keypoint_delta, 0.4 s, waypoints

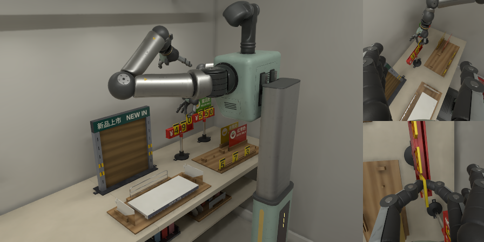R 28 615 1868, -30 95 -7, -68 -16 72, 0, tips 0 -8 144, 23 78 145, 0 8 146, -23 78 145. L -38 217 1489, 22 52 82, 95 6 -29, 126, tips 0 76 145, 23 -74 147, 0 -74 147, -23 -74 147. Base. Camera 898, -1 33 94, 100 2 0

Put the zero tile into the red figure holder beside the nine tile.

R501518500502500496496498503t500524485i500500500m500462473r500500500 L500500500500500500500500500 B500500500
